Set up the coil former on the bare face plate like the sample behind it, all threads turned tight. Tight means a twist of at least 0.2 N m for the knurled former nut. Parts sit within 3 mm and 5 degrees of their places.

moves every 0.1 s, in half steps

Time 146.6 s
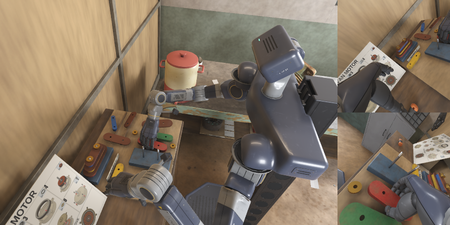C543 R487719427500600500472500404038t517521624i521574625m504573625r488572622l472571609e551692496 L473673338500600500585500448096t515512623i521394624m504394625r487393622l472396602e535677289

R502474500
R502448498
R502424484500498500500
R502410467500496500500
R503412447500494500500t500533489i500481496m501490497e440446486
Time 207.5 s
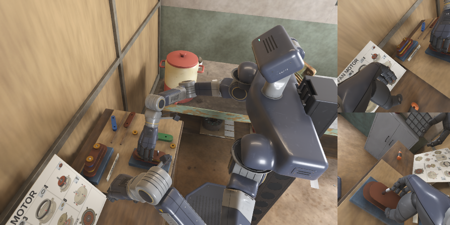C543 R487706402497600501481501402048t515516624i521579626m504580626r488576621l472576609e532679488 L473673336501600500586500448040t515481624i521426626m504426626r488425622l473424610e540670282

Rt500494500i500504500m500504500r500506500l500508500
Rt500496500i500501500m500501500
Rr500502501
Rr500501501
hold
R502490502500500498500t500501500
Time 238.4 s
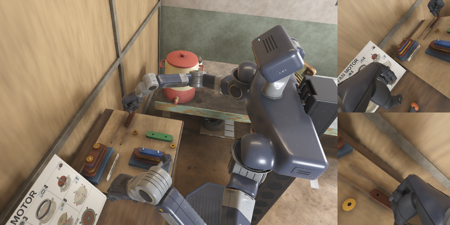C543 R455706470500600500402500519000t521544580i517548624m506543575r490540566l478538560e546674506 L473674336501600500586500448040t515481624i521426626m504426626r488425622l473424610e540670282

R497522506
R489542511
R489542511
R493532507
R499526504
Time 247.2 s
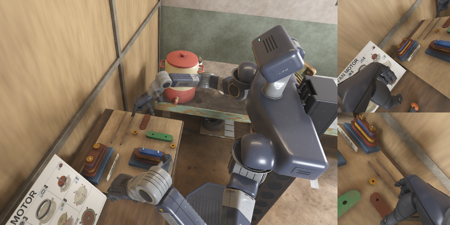C543 R471706466501600500401500488066t515491624i515601625m506543575r490540566l478539560e559679511 L473673336501600500586500448040t515481624i521426626m504426626r488425622l473424610e540670282

hold
Rt500508501i500496500
R504500501500508500500t500515501i500489500
R506500501500518500500t500516497
R508498499500526502500t500512492
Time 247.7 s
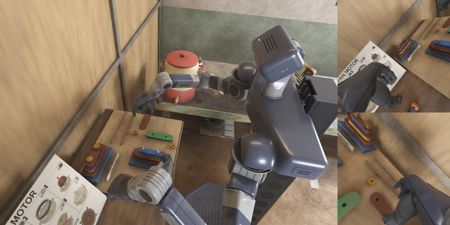C543 R472706466500600500400500497047t516505623i515590626m506543575r490540566l479539560e559680511 L473673336501600500586500448040t515481624i521426626m504426626r488425622l473424610e540670282

R510498501500530502500t500512484i500493488
R510500501500530500500t500510486i500489482e489498495
R508500499500528500500t500505491i501490484
R506500499500520500500t500504496i500498493
R504500499500512500500t500502499i500500499
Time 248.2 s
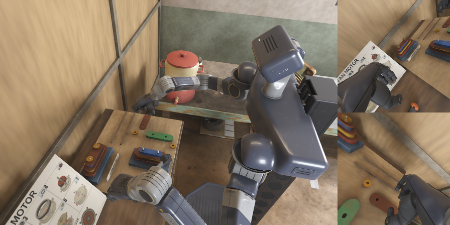C543 R473706466500600500402500522029t516517607i516578608m506543575r490540566l479539560e556680509 L473673336501600500586500448040t515481624i521426626m504426626r488425622l473424610e540670282

R502498502502506500500t500505500i501495499m500500498r500500499l500500499
Rt500501499i500497499m500500499r500500499l500499500
R502500502500500500500t501506498i501495498m500500499r500500499l500500499
Rt500499499i500501500m500500501r500500501l500500501
R502506500t500499500i500501500r500500501
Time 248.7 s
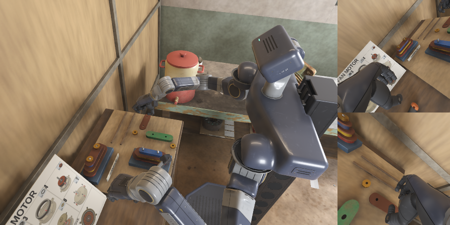C543 R473706466500600500403500523023t516520606i516574607m506543574r490540566l478539559e556681509 L473673336501600500586500448040t515481624i521426626m504426626r488425622l473424610e540670282

R502524500
R504542499
R504556499
R502560500e517524492
R502552500e513518494
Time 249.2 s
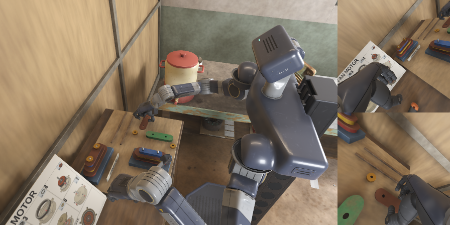C543 R474720466500600500403500523025t516519606i516575607m506543574r490540566l478539560e560686507 L473673336501600500586500448040t515481624i521426626m504426626r488425622l473424610e540670282

R502540500e509516493
R502526500
R502514502
R502506502
hold
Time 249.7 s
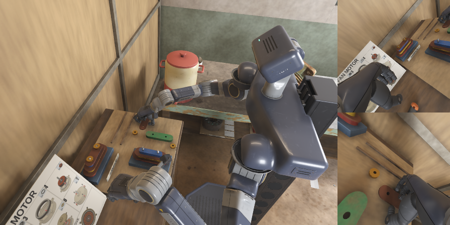C543 R473725466500600500403500523025t516519606i516575607m506543574r490540566l478539560e562689506 L473673336501600500586500448040t515481624i521426626m504426626r488425622l473424610e540670282

hold
Rt501505500i501495500
Ri500499500
Rt501506499i501494499m500500498r500500498l501500498
Rt501511497i502489496m500500497r500500497
Rt500513496i502486495m500500497l501500497
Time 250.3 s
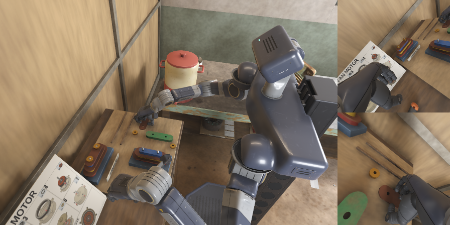C543 R473725465500600500403500523019t517523606i517572607m506543572r490540564l479539558e562689506 L473673336501600500586500448040t515481624i521426626m504426626r488425622l473424610e540670282

Rt501513496m500500497r500500497l501500497
Rt501515495i502484494m500500497r500500497
Rt501516494i503483493m500500497r500500497l500500498
Rt501517494i503482493m500500497r500500497l500500498
Rt501518493i503482492m500500497l500501498
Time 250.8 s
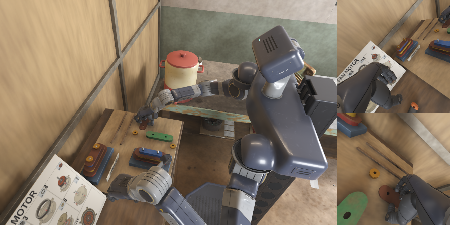C543 R473725465500600500403500523019t517524607i517572608m506543567r490540560l479539554e562689506 L473673336501600500586500448040t515481624i521426626m504426626r488425622l473424610e540670282

Ri503481492m500500497r500501497l501501498
Rt501519492m500500497l500501498
R502498502
R502496502m500501498r500501498l500501499
R502492502
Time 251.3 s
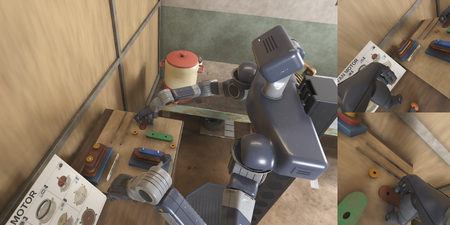C543 R473724466500600500403500523019t517524607i517572608m506544564r490541557l478541552e562689506 L473674336501600500586500448040t515481624i521426626m504426626r488425622l473424610e540670282

R502482500
R502462500i504481491m500501499r499501499l500501499
R503446496500498498500
R506442485500492498500e477470509
R508446473500484500500e479470509
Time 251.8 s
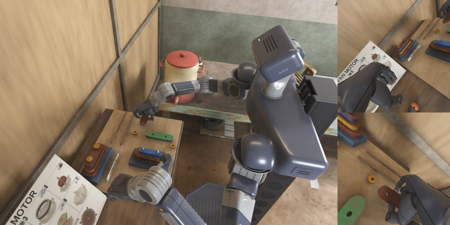C543 R474713463500600500402500519020t517524607i518572608m506545562r490542556l478542551e558684508 L473673336501600500586500448040t515481624i521426626m504426626r488425622l473424610e540670282

R509458464500474500500e487478508
R513472460500466500500e491486505
R514480456498464500500e492490503
R512482454498466500500e490490501
R512480452500466500500
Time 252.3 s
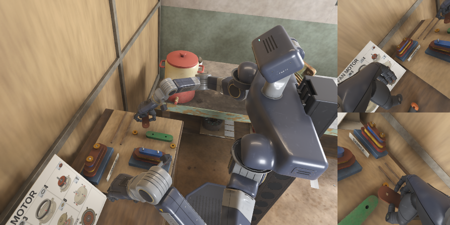C543 R477706451501600500401501487020t517524607i518572608m506545562r490542556l478542551e555680509 L473673336501600500586500448040t515481624i521426626m504426626r488425622l473424610e540670282

R514482452500464500500
R514482452498464500500
R514482454498466500500
R514482454500466500500
R514482452500464500500e477482495
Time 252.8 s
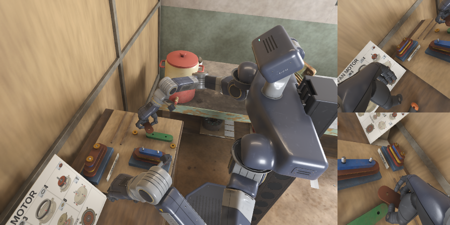C543 R480701437501600500411501455020t517524607i518572608m506545562r490542556l478542551e550677507 L473673336501600500586500448040t515481624i521426626m504426626r488425622l473424610e540670282

R514482454500464500500
R514482454498466500500
R514482454498466500500
R514482454500466500500
R514482454500466500500
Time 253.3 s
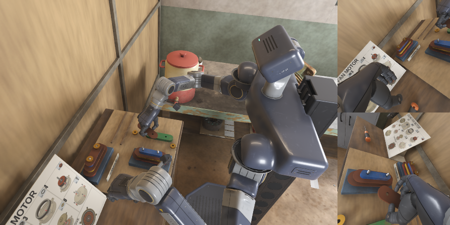C543 R484696424501600500431501427020t517524607i518572608m506545562r490542556l478542551e543673504 L473673336501600500586500448040t515481624i521426626m504426626r488425622l473424610e540670282

R514482454500464500500
R514482454498464500500
R514484454498466500500t503519492r500501500e469484476
R514486454500466500500
R512492456500468500500
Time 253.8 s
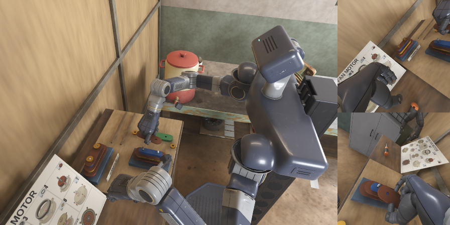C543 R487692411501600501459501409020t518524607i518571608m506545562r490543556l478542551e534669497 L473673336501600500586500448040t515481624i521426626m504426626r488425622l473424610e540670282

R513502458498470500500
R513512460498474500500
R512516466500480500500
R509514477500488500500
R507506491500494500500
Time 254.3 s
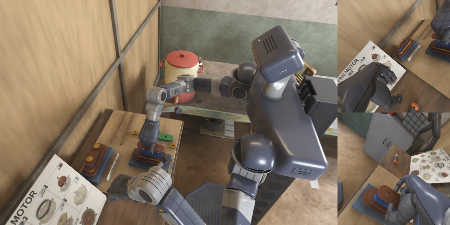C543 R489695402501600500478500403020t518524607i518571608m506545562r490543556l478542551e529670490 L473674336501600500586500448040t515481624i521426626m504426626r488425622l473424610e540670282

hold
R502498502
hold
R500500502
R499504504
R499508504
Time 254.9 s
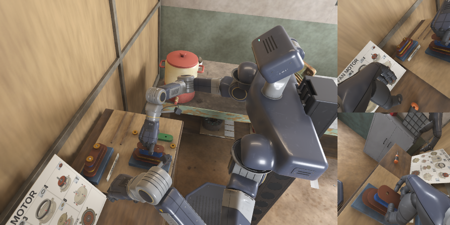C543 R489696402501600500478501402020t518524607i518571608m506545562r490543556l478542551e529671490 L473674336501600500586500448040t515481624i521426626m504426626r488425622l473424610e540670282

R499510504
R500508502
hold
hold
hold
R504500501502500500500
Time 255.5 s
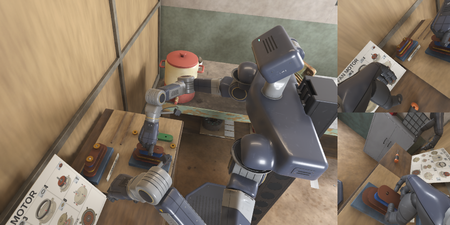C543 R489698402501600501478501402020t518524607i518571608m506545562r490543556l478542551e529672490 L473674336501600500586500448040t515481624i521426626m504426626r488425622l473424610e540670282

R504502501504498499500
R504504501504498499500
R504506501
R502508502e500498500
R502510502e502500502
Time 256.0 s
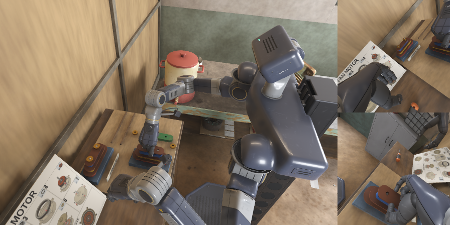C543 R489700402501600503479503402020t518524607i518571608m506545562r490543556l478542551e529671489 L473673336501600500586500448040t515481624i521426626m504426626r488425622l473424610e540670282

R502510502e502502502
R502510502
R502508502
R502508502
R502508502
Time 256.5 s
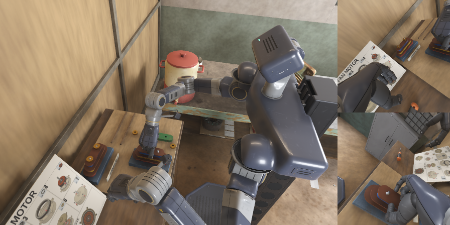C543 R489702402501600503479503402020t518524607i518571608m506545562r490543556l478542551e530672490 L473674336501600500586500448040t515481624i521426626m504426626r488425622l473424610e540670282

R502508502
R502506502
hold
hold
Rt501518493i502483492
Rt500508497i500492497
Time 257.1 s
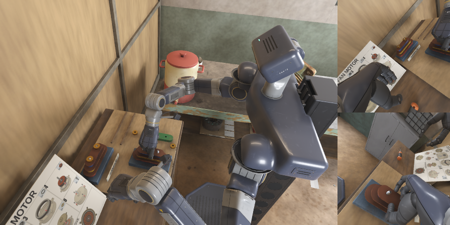C543 R489704402501600503479503402020t518524607i519571608m506545562r490543556l478542551e530673490 L473674336501600500586500448040t515481624i521426626m504426626r488425622l473424610e540670282

Rt500499500i500501500
Rt500498500i500502500
Rt500497500i500503500
Rt500496500i500504500
Rt499496500i499503500m500499504r500498503l501498502
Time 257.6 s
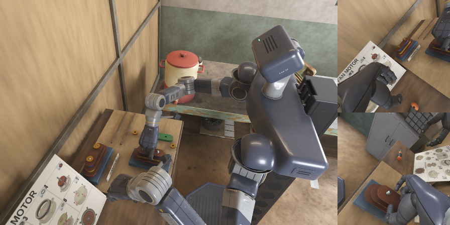C543 R489704402501600503479503402025t518520607i518575608m506545563r490543556l478542551e530673490 L473674336501600500586500448040t515481624i521426626m504426626r488425622l473424610e540670282

Rm500498507r500497504l500499503
Rt498498500i498501500m500499508r500498506l501498506
Rm500500507r500500504l500499504
Rt499500499m500500505r500500503
R502488500r500500502l500500502
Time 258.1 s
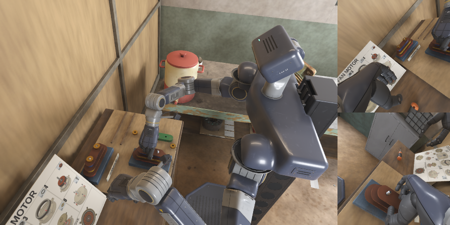C543 R489703402501600503479503402027t516518607i516576608m506544573r490540563l478540557e530673490 L473674336501600500586500448040t515481624i521426626m504426626r488425622l473424610e540670282

R502472500r500500502
R502458502r500500502
R504452501r500500502l500500501
R502456502
R502466502
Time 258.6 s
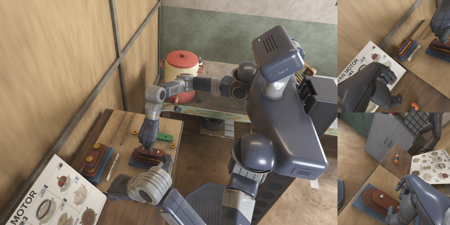C543 R489692402501600503479503402027t516518606i516576608m506543574r490540566l478540559e528668489 L473674336501600500586500448040t515481624i521426626m504426626r488425622l473424610e540670282

R502480502l501500501
R502492502
Rl501499501
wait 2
Rt500499502i499501503
Rt503493510i499509511
Rt501484516i498520516
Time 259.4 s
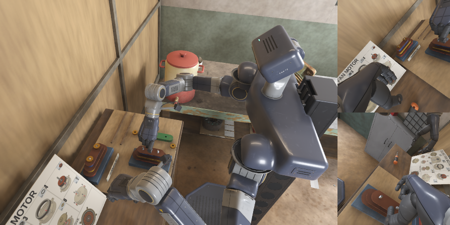C543 R489691402501600503479503402030t517516610i515579613m506543574r490540566l479539560e527667489 L473674336501600500586500448040t515481624i521426626m504426626r488425622l473424610e540670282

Rt499475514i500525511
Rt498478507i501515505
Rt500486502i501509500
Rt499495500
Rt498497499
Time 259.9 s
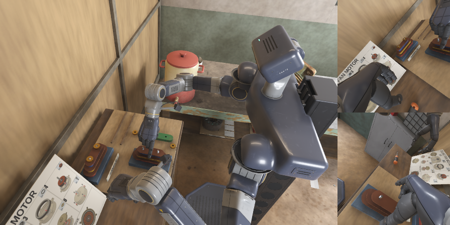C543 R489691402501600503479503402070t516489623i515604624m506543574r490540566l479539560e527667489 L473674336501600500586500448040t515481624i521426626m504426626r488425622l473424610e540670282

Rt498498500
R509498509t499512501i500493501
R523496521t500517501i500488501e515500522
R539492537t500513501i500488500e527504537
R553490551498498500500t500507500e538510545
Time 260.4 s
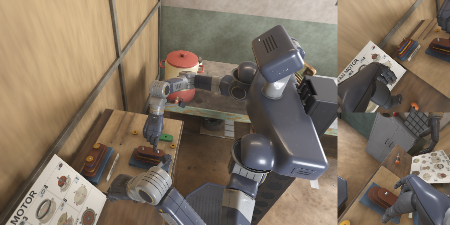C543 R495690408501600503479503402048t515503627i515590626m506543574r490540566l479539560e530667493 L473674336501600501586500448040t515481624i521426626m504426626r488425622l473424610e541670282

R560490559i500492499
R565490562498498500500t500502498i500487500
R563502562t500509499i500487500
R558526557498498500500t500512500i500488500
R546548542t500512500i500495500e572544529
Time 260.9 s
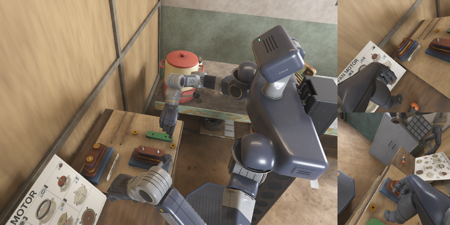C543 R511693424500600500481500402031t515513624i515574625m506543574r490540566l479539560e548676507 L473673336501600501586500448040t515481624i521426626m504426626r488425622l473424610e540670282

R525562525t500510500i500496500e556540513
R510562511t500501500i500496500e538538501
R504550501t501511498i501485497m500500498r500500498l500501498e526530495
R502532500t501503500i500499500m500500501r500500501l500501500e514516496
Rt501510499i501492499m500500499r500500499l500500499
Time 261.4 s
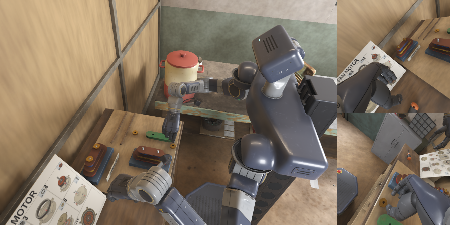C543 R513706426500600500481500402016t515524624i516566624m506543573r490540566l479540559e558684508 L473674336501600500586500448040t515481624i521426626m504426626r488425622l473424610e540670283

Rt499498501i499507502m500500502r500500501l500500501
Rm500500501
hold
R502510502t500499500i500502500
R502532502498500502500
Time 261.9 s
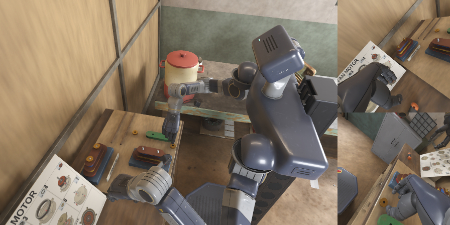C543 R513708426500600500481500402020t515522624i515571626m506543574r490540566l479539560e559685508 L473673336501600500586500448040t515481624i521426626m504426626r488425622l473424610e540670283

R502550500
R502554500
R502548502
R502534500
R502518500
